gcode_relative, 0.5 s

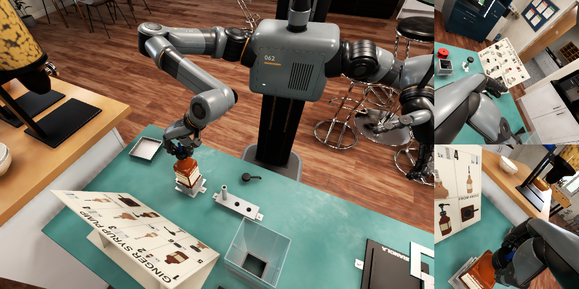R 511 -261 970, -1 -1 -100, 3 -100 1, 37, tips 16 19 124, 26 73 125, 6 73 125, -14 43 56. L 480 275 1128, 75 -61 -26, -53 -78 32, 96, tips 17 13 122, 29 -106 124, 6 -107 125, -18 -107 121. Base. Camera 886 31 1523, -60 -26 -76, -33 94 -6

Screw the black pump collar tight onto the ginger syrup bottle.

T1 G91 G1 X-0.1 Y0.5 Z1.3 A0.1 B0.2 C36.2 S48.7
T1 M100 (thumb) 0.1 -6.0 0.2
T1 M100 (index) 0.2 5.7 0.3
T1 M100 (middle) 0.0 6.7 0.3
T1 M100 (ring) -0.1 -1.1 5.0
